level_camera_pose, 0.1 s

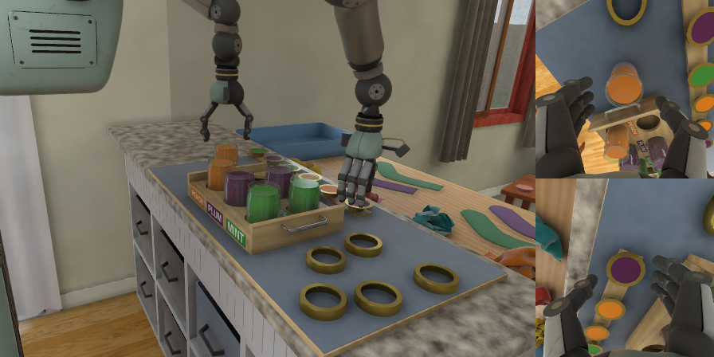R 229 337 879, -1 100 -2, -56 -2 -83, 80, tips 0 -50 145, 23 47 147, 0 48 147, -23 47 146. L -102 264 1091, 0 100 0, 100 0 7, 91, tips 0 55 145, 23 -53 147, 0 -53 147, -23 -53 147. Camera 399, 1 34 94, 100 -4 0
R557584470499600498444498417080t500500500i500500500m500500500r500500500 L474566523500600500600500507091t500500500i500500500m500500500r500500500

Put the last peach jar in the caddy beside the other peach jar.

R557584470499600498444498417079m500499500 L474568523500600500600500507090t500498500i500501500m500501500r500501500
